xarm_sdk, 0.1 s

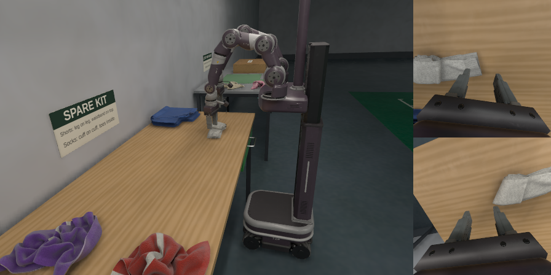R 425 -95 937, -3 -5 -100, 3 100 -5, 50. L 399 184 891, 0 -5 -100, 22 97 -5, 54. Base. Camera -14 1561 1401, 29 -88 -38, -95 -29 -5
right.set_servo_cartesian([424.9, -95.4, 937.3, -177.0, -1.9, 178.2])
right.set_gripper_position(452)
left.set_servo_cartesian([399.2, 183.7, 890.8, -177.3, 0.9, 167.4])
left.set_gripper_position(490)
base.move(0.0, 0.0, 0.0)

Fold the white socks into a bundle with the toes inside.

right.set_servo_cartesian([426.6, -123.9, 950.5, -178.2, -1.1, 180.2])
right.set_gripper_position(489)
left.set_servo_cartesian([401.7, 179.3, 879.9, -176.8, 0.6, 175.9])
left.set_gripper_position(463)
